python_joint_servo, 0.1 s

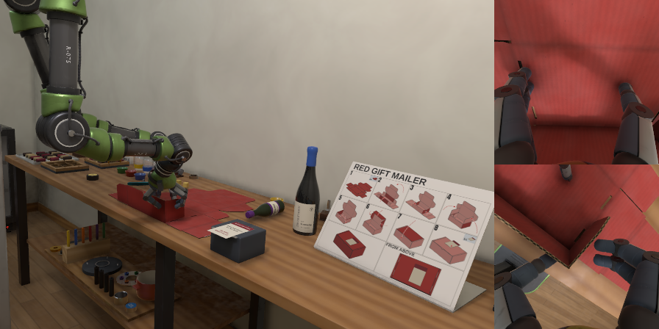R joints -1 -10 96 34 -97 35, 417 -131 57, 35 16 -92, 73 -66 16, 46, tips 0 -33 130, 12 31 131, -12 30 130. L joints -15 11 66 41 -70 93, 505 42 16, 1 1 -100, 1 -100 -1, 126, tips 0 75 145, 12 -74 147, -12 -74 147. Torso joints 792. Base. Camera -256 -1222 463, 67 72 -19, 74 -67 7
right.servo_j([-0.023, -0.175, 1.668, 0.594, -1.695, 0.615])
right.gripper.move(0.046)
right.move_thumb(0.000, -0.033, 0.130)
right.move_index(0.012, 0.031, 0.131)
right.move_middle(-0.012, 0.030, 0.130)
left.servo_j([-0.254, 0.195, 1.148, 0.713, -1.219, 1.616])
left.gripper.move(0.126)
left.move_thumb(0.000, 0.075, 0.145)
left.move_index(0.012, -0.074, 0.147)
left.move_middle(-0.012, -0.074, 0.147)
torso.move(0.792)
base.move(0.000, 0.000, 0.000)

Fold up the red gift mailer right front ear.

right.servo_j([0.046, -0.148, 1.761, 0.617, -1.834, 0.694])
right.gripper.move(0.045)
right.move_thumb(0.000, -0.032, 0.129)
right.move_middle(-0.012, 0.031, 0.130)
left.servo_j([-0.250, 0.192, 1.121, 0.727, -1.208, 1.594])
left.gripper.move(0.117)
left.move_thumb(0.000, 0.068, 0.148)
left.move_index(0.012, -0.073, 0.147)
left.move_middle(-0.012, -0.061, 0.150)
